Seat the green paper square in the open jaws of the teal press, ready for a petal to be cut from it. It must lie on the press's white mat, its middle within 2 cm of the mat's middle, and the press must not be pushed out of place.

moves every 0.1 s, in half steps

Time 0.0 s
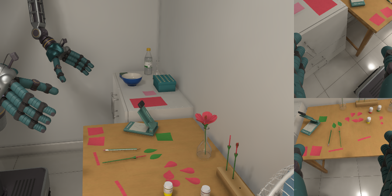C522 R409608493583553518516508402202t500381732i537616735m500616735r463616735e321452470 L393633671569563465454501411202t500620732i537383734m500383734r463383734e311471725

R498496500 L498498500
R498500500 L498502500
R498510500e504516499 L498510500e502516501
R498524500e502530500 L498522500e500528500
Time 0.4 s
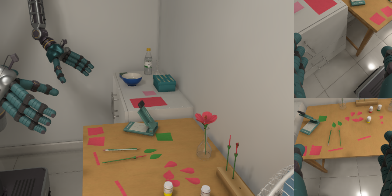C522 R409611493583553518516508402202t500381732i537616735m500616735r463616735e321453470 L393635671569563465454501411202t500620732i537383734m500383734r463383734e311472725

R498536500e501542498 L498536500e502542500
R498544500e507550494 L498544500e507550504
R498546500e510552491 L498548500e508554506
R498540500e507548494 L498542500e505548503
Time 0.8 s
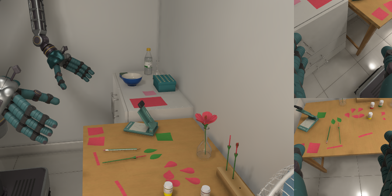C522 R409621493583553518516508402202t500381732i537616735m500616735r463616735e322463469 L393645671569563465453501411202t500620732i537383734m500383734r463383734e312482726

R498536500e504542499 L498536500e502542501
R496536499e502542500 L496536501e502540500
R496538501e502542500 L498538500e504542499
R498538500e502542500 L498538499e502542500
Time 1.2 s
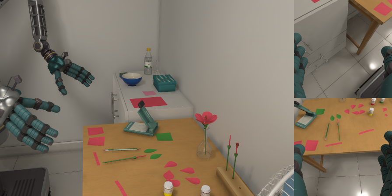C522 R409630493583553518516508402202t500381732i537616735m500616735r463616735e322472468 L393654671569563465454501411202t500620732i537383734m500383734r463383734e312491726

R498536500e502542501 L498536500e502542500
R498534500e500540502 L498534500e500540500
R498534500e500540502 L498536500e502542500
R498538500e502542500 L498538500e502544500
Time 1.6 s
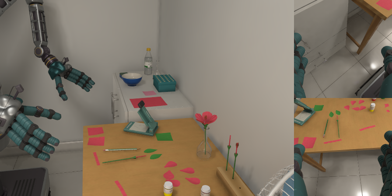C522 R409638493583553518516508402202t500381732i537616735m500616735r463616735e322481469 L393663671569563465454501411202t500620732i537383734m500383734r463383734e312500726

R498538500e502542500 L498538500e502544500
R498534499e500540502 L498534500e500540498
R498524499e494530508 L498524500e495530495
R498512500e494518508 L498512500e495518495
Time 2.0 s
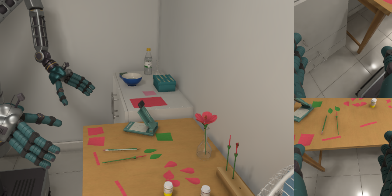C522 R409646492583553518516508402202t500381732i537616735m500616735r463616735e321489469 L393670671569563465454501411202t500620732i537383734m500383734r463383734e311508725

hold
R498496500
hold
hold
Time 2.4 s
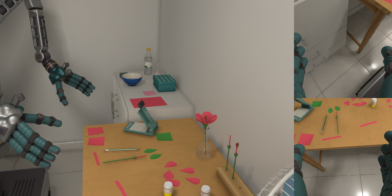C522 R409646493583553518516508402202t500381732i537616735m500616735r463616735e321489470 L393670671569563465454501411202t500620732i537383734m500383734r463383734e311508725

hold
Ri500503499r500503499
Ri500516493r500516493
Ri500523489r500523489
Ri500530484r500530484
